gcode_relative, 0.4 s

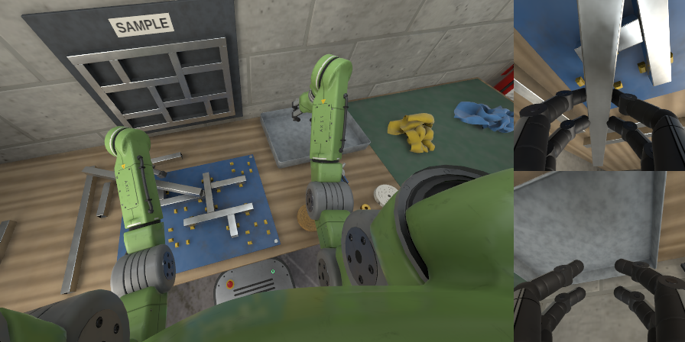R 585 -334 178, 44 -13 -89, 28 96 0, 35, tips 18 -25 146, 18 26 146, -18 25 146, -18 -25 146. L 521 306 72, 18 36 -92, -89 45 0, 20, tips 18 17 146, 18 -19 146, -18 -18 146, -18 17 146. Base. Camera 100 -17 669, 50 -13 -85, -25 -97 0

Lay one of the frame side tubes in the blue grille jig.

T1 G91 G1 X0.1 Y-0.3 Z-0.2 A0.0 B0.0 C0.0 S34.2
T2 G91 G1 X10.8 Y-90.5 Z-4.3 A-0.3 B0.0 C14.4 S4.5
